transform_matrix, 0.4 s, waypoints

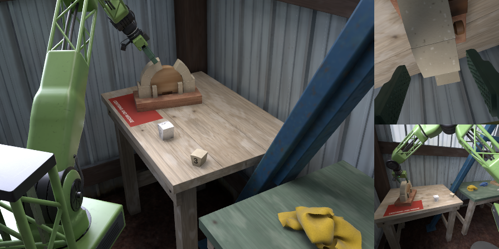R 1028 121 228, 28 -46 -84, 85 53 0, 71. Base. Camera -512 -571 815, 82 29 -49, 31 -95 -4
matrix: -0.447 0.848 0.283 1.028 0.715 0.529 -0.456 0.121 -0.537 -0.001 -0.844 0.228; gripper: 0.071
base: 0.000 0.000 0.000

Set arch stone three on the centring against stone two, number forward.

matrix: -0.418 0.871 0.257 0.979 0.746 0.491 -0.450 0.104 -0.518 0.003 -0.855 0.246
